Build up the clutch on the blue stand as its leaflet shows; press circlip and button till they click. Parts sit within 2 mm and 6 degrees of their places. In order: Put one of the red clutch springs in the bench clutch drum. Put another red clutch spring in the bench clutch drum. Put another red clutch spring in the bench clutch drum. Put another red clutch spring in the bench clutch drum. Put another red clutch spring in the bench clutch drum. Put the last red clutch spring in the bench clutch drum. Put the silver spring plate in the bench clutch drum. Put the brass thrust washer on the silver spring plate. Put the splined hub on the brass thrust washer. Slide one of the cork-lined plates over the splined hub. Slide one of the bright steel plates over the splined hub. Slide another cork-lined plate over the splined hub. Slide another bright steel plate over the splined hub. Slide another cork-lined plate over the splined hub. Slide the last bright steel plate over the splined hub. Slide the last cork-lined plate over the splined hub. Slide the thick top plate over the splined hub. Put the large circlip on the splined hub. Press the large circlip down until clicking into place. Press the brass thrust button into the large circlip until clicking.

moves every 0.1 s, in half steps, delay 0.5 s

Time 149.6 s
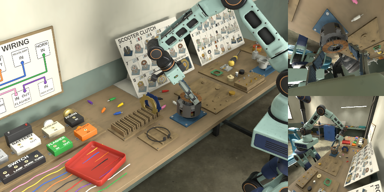C532 R539713591554583513477500597096e572603576

hold
hold
hold
R502508499502498504500
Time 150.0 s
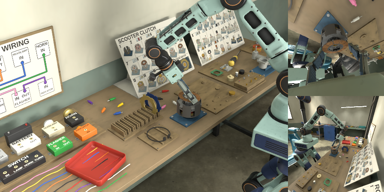C532 R538712591554583513477500597096e571604576

R501514497503496507500
R499516498502496506500
R497514499
R498510501
R496504500
R496502500503500492500
R497504499505500481500
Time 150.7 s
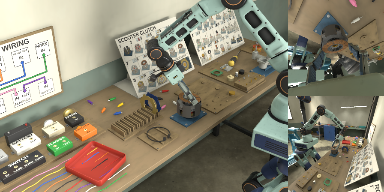C532 R538714591552584515475499597096e572603576

R497504499506500478500
R499504498506500480500
R500502500505500487500
R500502500501500493500
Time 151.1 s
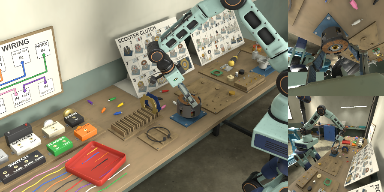C532 R538716591551584515474498597096e571604576

hold
hold
R500502500500498500500
hold
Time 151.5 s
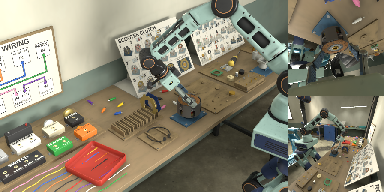C532 R537716591563575518474498597096e563611575

hold
R500500500500500500511
R500498500
hold
R500498500500498500500
hold
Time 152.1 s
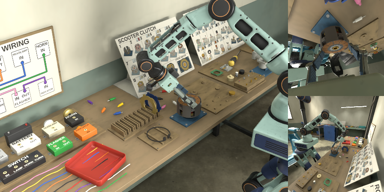C532 R537717591566573519474498597096e561613575

hold
hold
R500482500498498501500
R497462499498496505524
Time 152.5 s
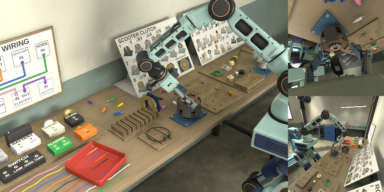C532 R537716591566573519475498597107e561613575

R483448501494492511500
R466448502488488518500
R451466504486484523500
R441484504485482526500
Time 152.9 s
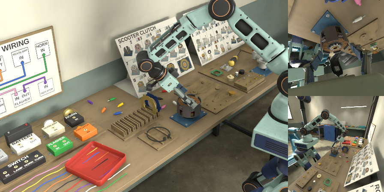C532 R537716591566573519474498596107e561613575

R436494504485482526500
R436500504484482524500
R436500504485482526500
R436498504485482526500e516500521
